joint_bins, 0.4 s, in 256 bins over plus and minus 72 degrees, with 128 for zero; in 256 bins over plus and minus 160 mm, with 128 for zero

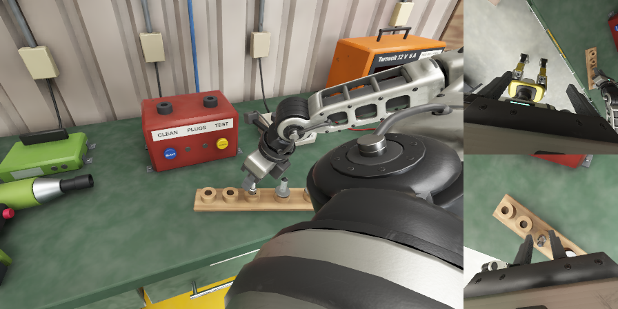R joints 63 121 -89 136 -110 46 -147, 259 -442 69, 36 -5 -93, -15 -99 0, 32. L joints 149 5 -96 82 -32 98 -102, 276 -45 432, 0 0 -100, 0 -100 0, 110. Torso joints 424. Camera 86 -73 460, 42 -67 -61, -85 -53 0

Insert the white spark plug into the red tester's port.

128 127 128 127 127 128 129 74 128 128 128 128 128 128 128 255 128
